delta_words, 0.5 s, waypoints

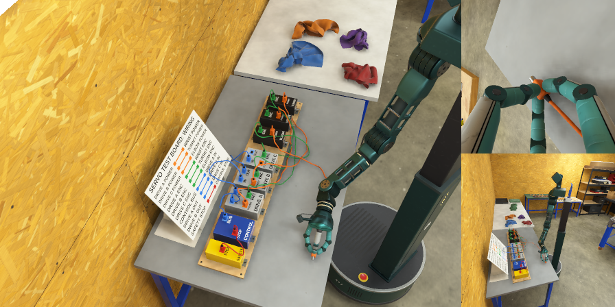R 244 1517 725, -23 72 -66, 23 69 68, 8, tips 0 -5 148, 14 8 151, -14 8 151. Base. Camera 1556, -4 78 62, 100 5 0

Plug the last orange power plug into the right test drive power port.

R right 3 up 29 away 8 tipaway 0 open 16t500516490i463482468m537482469
